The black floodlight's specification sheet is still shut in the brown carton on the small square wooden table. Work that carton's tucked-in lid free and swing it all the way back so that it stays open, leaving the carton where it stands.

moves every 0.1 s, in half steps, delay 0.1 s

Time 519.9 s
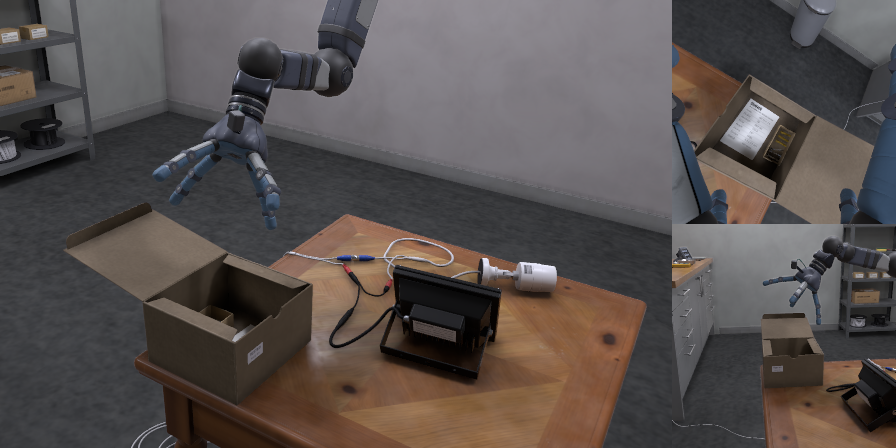C525 R459604477480578441424526560150t500388627i615500629m499613630r386500629e499571570

done
